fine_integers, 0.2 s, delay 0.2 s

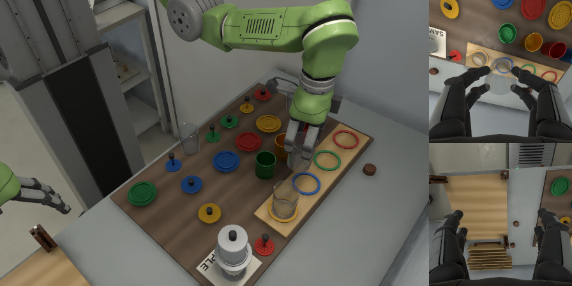R 344 -304 214, 0 0 -100, 0 100 0, 126, tips 18 -74 147, 18 74 147, -18 74 147, -18 -74 147. L 563 198 176, -1 0 -100, -28 96 0, 36, tips 19 26 146, 18 -26 146, -18 -28 146, -18 28 146. Base. Camera 786 -260 702, -50 46 -73, 72 70 -5
34446,-30433,21391,1,-31396,-10,12610,1843,-7384,14667,1842,7366,14673,-1842,7367,14673,-1842,-7366,14673,56253,19823,17581,4428,-31011,41,3581,1878,2610,14606,1842,-2571,14594,-1842,-2768,14605,-1842,2765,14640,0,0,0

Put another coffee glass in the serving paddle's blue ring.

34391,-30426,21404,0,-31393,-11,12610,1843,-7381,14668,1842,7362,14674,-1842,7362,14674,-1842,-7362,14674,58032,21996,11728,4452,-31095,-5,2083,1818,1295,14255,1842,-792,13984,-1842,-771,13968,-1842,676,13982,11,-5,0
